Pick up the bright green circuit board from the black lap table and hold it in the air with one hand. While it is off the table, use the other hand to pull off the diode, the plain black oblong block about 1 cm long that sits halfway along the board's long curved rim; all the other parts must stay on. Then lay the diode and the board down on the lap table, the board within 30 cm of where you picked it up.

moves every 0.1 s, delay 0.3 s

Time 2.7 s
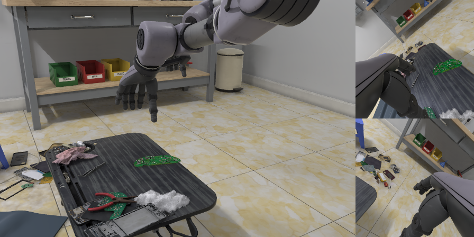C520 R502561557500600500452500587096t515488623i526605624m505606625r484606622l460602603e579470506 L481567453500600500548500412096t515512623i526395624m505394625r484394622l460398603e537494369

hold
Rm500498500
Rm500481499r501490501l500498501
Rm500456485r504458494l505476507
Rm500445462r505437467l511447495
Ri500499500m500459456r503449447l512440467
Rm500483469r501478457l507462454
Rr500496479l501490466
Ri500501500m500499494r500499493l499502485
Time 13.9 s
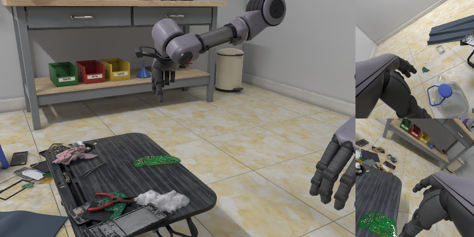C520 R488570504499600500485500599062t515493624i525597626m505544575r489540566l473538560e568505504 L567565363494599513582498557088t515505624i525403626m505401625r485401622l461403606e656495413

R500505501t500500499 L478489514521481506500t500489500i499510500m500511500r501511500l502509501
R500506501i500498500 L478489514521481506500t500489500i499510500m500511500r501511500l502510500
R500506500t500507501i499491501m500500498r500500498l500500499 L478489514521482505500t500490500i499511500m500511500r501511500l502509500
R500505500t500502500i500501500m500500499r500500499l500499500 L478490514522483505500t500491500i499511500m500511500r501511500l502510500
R500505500i500503500l500500501 L478490514522483505500t500491500i499511500m500511500r501511500l502510500
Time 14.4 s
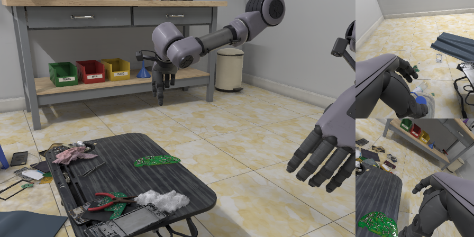C520 R488573505499600500485500599056t515497625i525593626m505544575r489540566l473538560e568505505 L555558371473587542560481578055t515488625i524419626m505419625r486418622l464416609e650498414

R500505500500501500500m500500501r500500501l500500501 L478490515523483504500t500490500i499506500m500505500r500505500l502510500
R500505501 L477489515523484504500t500496500i500505500m500505500r500505500l501505500
R500505501 L476489515523484503500t500496500l501505500
R501504500 L476489516524484503500t500498499i500503499m500501499
R500503500 L477490517524485502500t500491498i500505499m500502499
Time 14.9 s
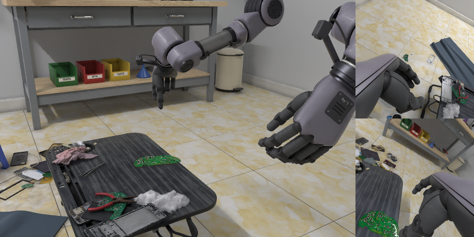C520 R488576505499600500485500599054t515500625i525593626m505544574r489540566l473537560e567505505 L542552379450562561536451579025t515474625i522434626m505433625r487433622l467432609e643500417

R500504501 L477490517524486501500t499500500i500501500m500501500
R500504501 L476489517524487501500t500496499i500502499
R500503500 L475489518525487501500t500502501i500498501
R500502500 L477490517524488500500i500498500
R501503500 L480491515521490499500
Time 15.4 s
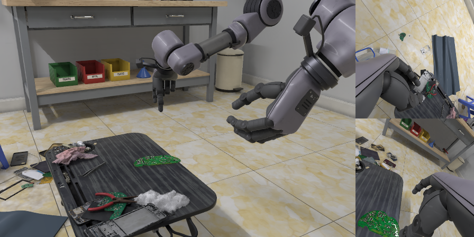C520 R488578505499600500485500599054t515499625i525593626m505544574r489540566l473537560e566505505 L528545389429530564518421558017t515469624i522438625m505436625r488436622l468435609e635503421

R501503500 L483492513518492499500i500499500
R500502500 L486494510514494499500
R500502500 L489495508511496500500
L493496505507498500500
L497498503504499500500
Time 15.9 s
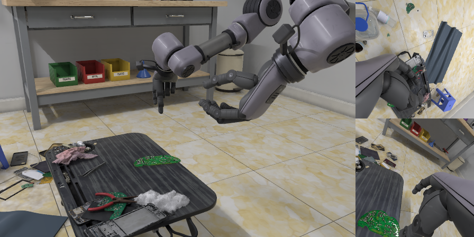C520 R488579505499600500486500599054t515499625i525593626m505544574r489540566l473537560e566505505 L517540396418508557510405528019t515470624i522436625m505436625r488436622l468435609e625504426

hold
hold
L500501499
R500503500e500503500 L500504499e500503500
R500509500e500509500 L500509500e500509500
R500515500e500516500 L500515500e500515501
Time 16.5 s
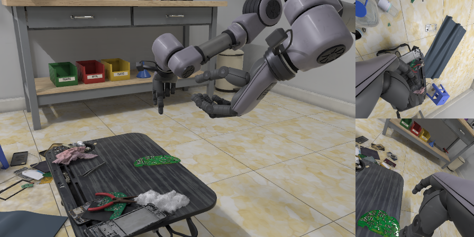C520 R488580505499600500485500599054t515499625i525593626m505544574r489540566l473537560e566505505 L514538398416502554508402517019t515470624i522436625m505436625r488436622l468435609e623504427

R500520500e499520500 L500520500e500520501
R500525500e498521499 L500524500e500521500
R500526500e498521499 L500526500e500521500
R500523500e499521500 L500523500e500521500
R500521500e500521500 L500520500e500521500
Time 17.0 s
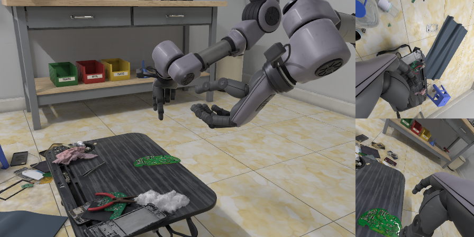C520 R488586505499600500485500599054t515499625i525593626m505544574r489540566l473537560e565511505 L514544398416502554508402517019t515470624i522436625m505436625r488436622l468435609e623510427

R500521500e500521500 L500521500e500521500
R500520500e500520500 L500521500e500520500
R500519500e500521500 L500520500e500521501
R500520500e500521500 L500520500e500521500
R501522500e500522500 L500522500e500522500
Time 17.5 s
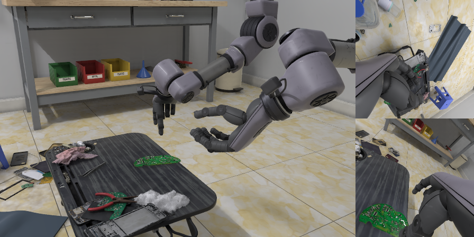C520 R488599505499600500485500599054t515499625i525593626m505544574r489540566l473537560e565522505 L514557398416502554508402517019t515470624i522436625m505436625r488436622l468435609e623521427

R500521500e500521500 L500521500e500521500
R500521500e500521500 L500520500e500521500
R500521500e500521500 L500520500e500521501
R500520500e500521500 L500520500e500521501
R500518500e501521500 L500519500e500521501
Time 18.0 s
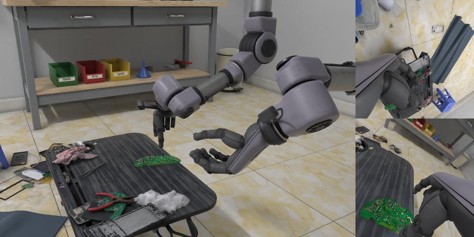C520 R489610505499600500485500599054t515499625i525593626m505544574r489540566l473537560e565533505 L514568398416502554508402517019t515470624i522436625m505436625r488436622l468435609e623533427

R500515500e502522500 L500516500e500521501
R500510500e502515500 L500509500e500514501
hold
R500500500
hold
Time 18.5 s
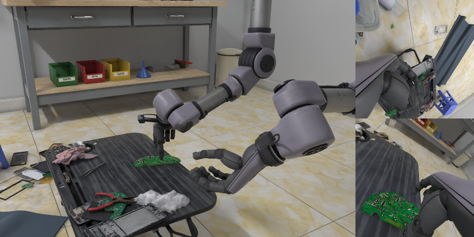C520 R488620505499600500486500599054t515499625i525593626m505544574r489540566l473537560e565545505 L514578398416502554508402517019t515470624i522436625m505436625r488436622l468435609e623544427

hold
hold
R500502500501500500500
R500503500
R500504499501500499500
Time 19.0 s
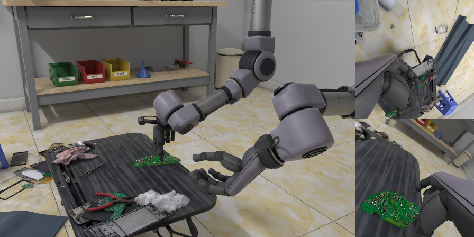C520 R488621505499600500485500599054t515499625i525593626m505544574r489540566l473537560e566546505 L514579398416502554508402517019t515470624i522436625m505436625r488436622l468435609e623545427

R500505499502500499500
R500505499
R500505499501500500500
R500505500502500500500
R500505500502500499500
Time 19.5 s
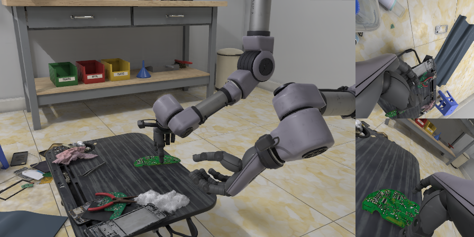C520 R489623505500600503485497599054t515499625i525593626m505544574r489540566l473537560e564546504 L514579398416502554508402517019t515470624i522436625m505436625r488436622l468435609e623545427

R500505499
R500505500
R500504500
R500504500
R500504500
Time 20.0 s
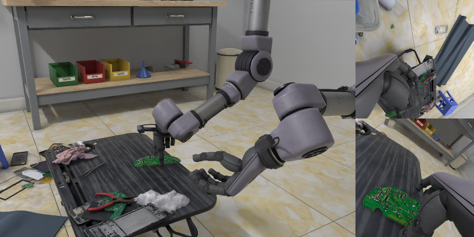C520 R489625505501600505485495599054t515499625i525593626m505544574r489540566l473537560e562546503 L514579398416502554508402517019t515470624i522436625m505436625r488436622l468435609e623545427

R500500500
hold
hold
hold
hold
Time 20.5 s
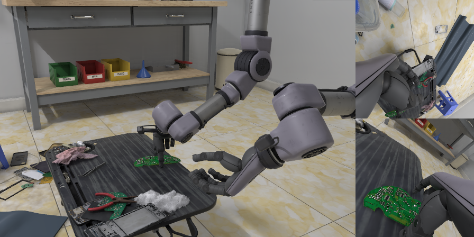C520 R489626505501600504485496599054t515499624i525593626m505544574r489540566l473537560e562546503 L514579398416502554508402517019t515470624i522436625m505436625r488436622l468435609e623545427

hold
R500501500499500500500
R500501500497500500500t500504500i500497500
R500501500497500500500t500507500i500494500
Rt500510500i499491500
Rt500506500i500496500
Rt500503500m500500499r500500499l500500498
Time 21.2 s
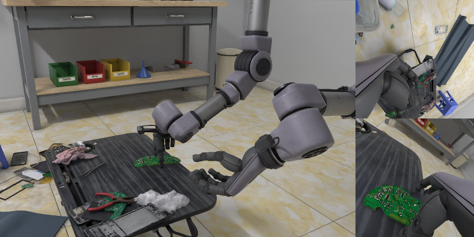C520 R489627505501600503485498599053t515500625i525593626m505544574r489540566l473537560e562546503 L514579398416502554508402517019t515470624i522436625m505436625r488436622l468435609e623545427

Rt500502500i500499500m500500498r500501498
Rm500500497l500500498
R500501501500496499500r500500498l500501498
R500501500500491499500t500502500i500499500m500500498r500500498
R502501500500486500500
R503501500500482500500i500499500
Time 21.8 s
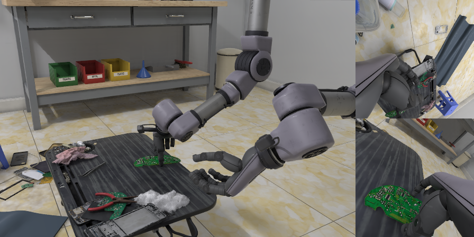C520 R489627505501600501485499599042t515508624i524585626m505544572r489541564l473537558e562546503 L514579398416502554508402517019t515470624i522436625m505436625r488436622l468435609e623545427

R503501500500477500500
R502500500500474500500t500501500
R502500499500473500500i500498500
R501501499500472501500t500502500
R501501499500472501500
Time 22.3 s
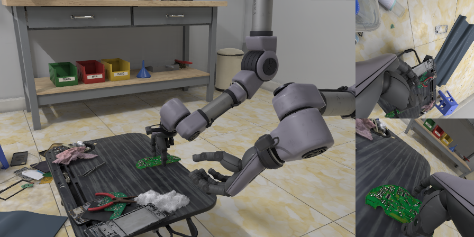C520 R489627505502600502458499591040t516509624i524585626m505544570r489541562l473538557e569546507 L514579398416502554508402517019t515470624i522436625m505436625r488436622l468435609e623545427

R502501499500472500500
R502501500500472500500t499502500i500498500
R502501500500472500500
R502501499500472500500
R502501499499473500500
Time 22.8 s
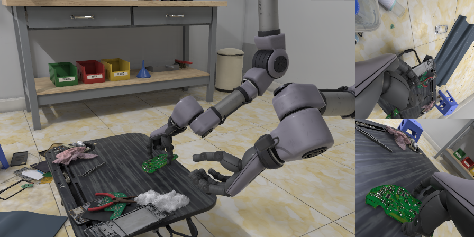C520 R489627504501600503419499559039t516510624i524584626m505544570r489541562l473538557e579545514 L514579398416502554508402517019t515470624i522436625m505436625r488436622l468435609e623545427

R501501499499472500500
R501501499499472500500
R502501498500472500500i500498500
R502501498500473500500
R502501498500473500500
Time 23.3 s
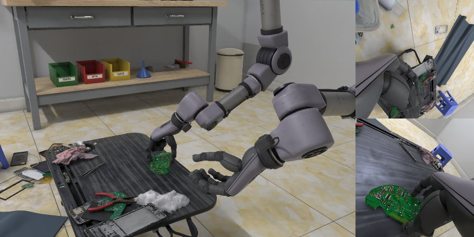C520 R490627503500600502401499511039t515510624i524584626m505544570r489541562l473538557e584544524 L514579398416502554508402517019t515470624i522436625m505436625r488436622l468435609e623545427

R502501499500473499500
R501501499500472499500
R501501499500472500500
R502501498500472500500t501502500
R503501497500472499500
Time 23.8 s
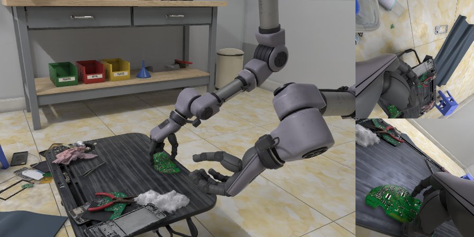C520 R491627502499600502408499461038t515510624i524584626m505544570r489541562l473538557e583543532 L514579398416502554508402517019t515470624i522436625m505436625r488436622l468435609e623545427

R502501497499471499500i500497500
R502501498499472499500t500502500
R502501498500474499500t499502500
R502501498500476499500
R501501498500479499500
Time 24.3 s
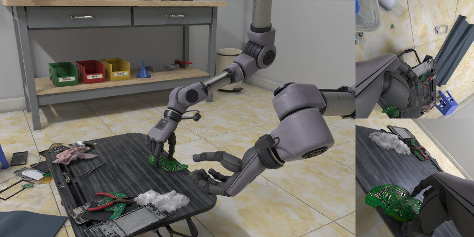C520 R491627501497600501439499421038t516511624i524584626m505544570r489541562l473538557e574541542 L514579398416502554508402517019t515470624i522436625m505436625r488436622l468435609e623545427

R501501499500484499500
R501501499500488499500
R502501499500492499500
R501501500500495499500
hold
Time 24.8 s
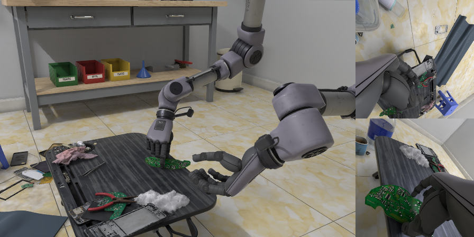C520 R492627500497600500476499403038t515510624i524583626m505544570r489541562l473538557e565541544 L513579398416502554508402517019t515470624i522436625m505436625r488436622l468435609e623545427

hold
Ri500498500
Rt501500500i500502500
Rt500492501i501509501m500500501
Rt500485501i501514501m500500503r500500502l500499501
Rt500481499i502518498r500499503l500499502
Rt500488499m500500503r500499503l500499503
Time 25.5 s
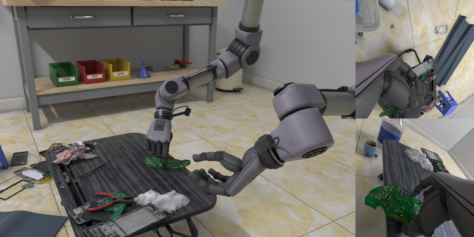C520 R492627500498600500484499401038t515510624i524584626m505544570r489541562l473538557e562541544 L514579398416502554508402517019t515470624i522436625m505436625r488436622l468435609e623545427

R500500500t500491497r500500502l500500502
hold
Rt500497499
R500498500t500505502i500501500
R500491500t500509502i500498500
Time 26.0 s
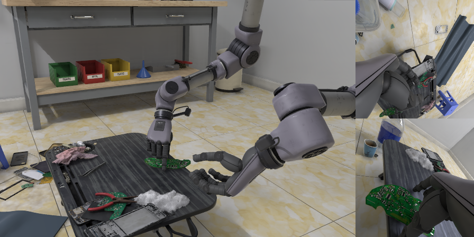C520 R492627500498600500484500401067t515491624i525600626m505544574r489540566l473537559e562541544 L514579398416502554508402517019t515470624i522436625m505436625r488436622l468435609e623545427

R500482500t500511501i499494500
R500472500t500511500i499491500
R501466500t500509495i499491497
R501469500t500510491i499491493
R500478500t500510487i499491489
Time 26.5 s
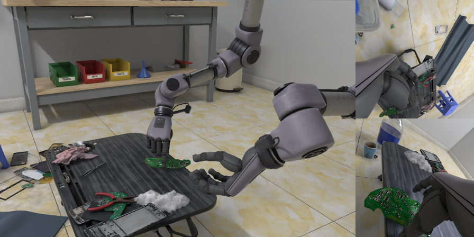C520 R492623500498600500484500401058t515497625i525597626m505544574r489540566l473538560e564540546 L514579398416502554508402517019t515470624i522436625m505436625r488436622l468435609e623545427

R499488500500500500500t500510488i499491487
Rt500509492i499491490
Rt500510496i499491495
Rt500510499i499490499
Rt500510500i499489500
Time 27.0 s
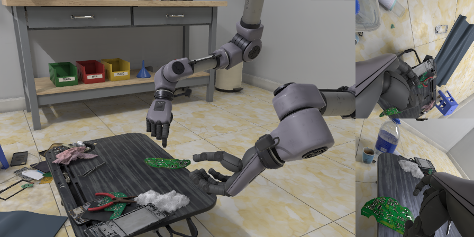C520 R492609500498600500484500401033t515514612i524580615m505544574r489540566l473538560e565537553 L514579398416502554508402517019t515470624i522436625m505436625r488436622l468435609e623545427

Rt500509500i499489500 B500499501
Rt500505500i499495500 B498495504
R500500500t500503500i499495500 B495489508
Rt500499500i500499499 B491482513
Rt500499498i499492497m500500498r500500499l500500499 B488476518
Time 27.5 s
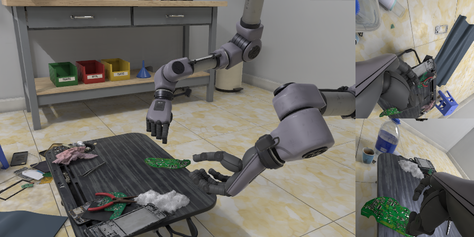C520 R492609500498600500484500401010t515529609i522564610m505544574r489540566l473538560e565537553 L514579398416502554508402517019t515470624i522436625m505436625r488436622l468435609e623545427

Rt500498500i500499500m500499500r500499500l500500499 B486470523
Rt500502500m500499500r500499500l500500501 B484464527
Rt501505499i500499499r500500499l500500501 B481458532
Rt500501500i500501500m500501500r500501500 B479454535
Rt500501500 B477449539
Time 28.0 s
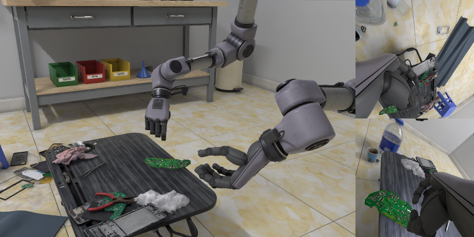C520 R490609505498600500489500401005t515530608i522557608m505544573r489540566l473538559e560537563 L517579405413502549507402517019t515470624i522436625m505436625r488436622l468435609e624545440

Rr500500501 B476445541
B474440545
B473437547
B472435549
B471433550
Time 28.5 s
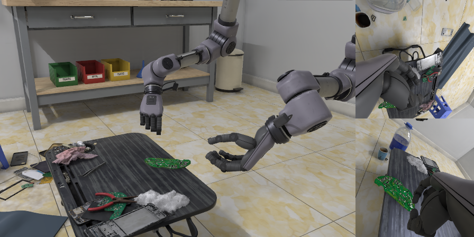C520 R484609518498600500503500400003t516533608i522559609m505544574r489540566l473538560e546537585 L525579423407502537505402518019t515470624i522436625m505436625r488436622l468435609e626545472

B471432551
B472434550
B471433551
B472435549
B472436548
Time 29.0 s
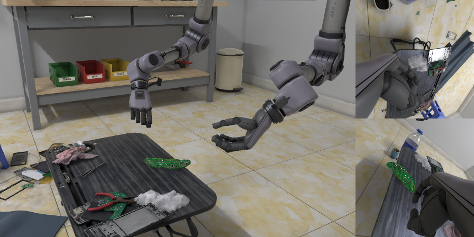C520 R472609535498600500521500402003t516533608i522559609m505544574r489540566l473538560e521537611 L529579449402502519502402519019t515470624i522436625m505436625r488436622l468435609e620545515

B473438546
B474441544
B476446541
B478450538
B480454535
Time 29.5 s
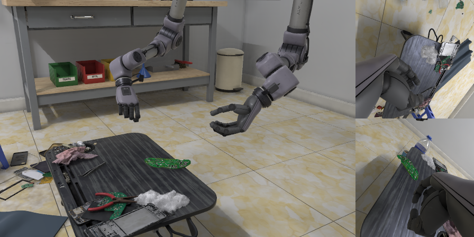C520 R458609549498600499538500408003t516533608i522559609m505544574r489540566l473538560e492537633 L530579474400502501498402519019t515470624i522436625m505436625r488436622l468435609e607545556

B483461530
B485466526
B487472522
B489477517
B492484512
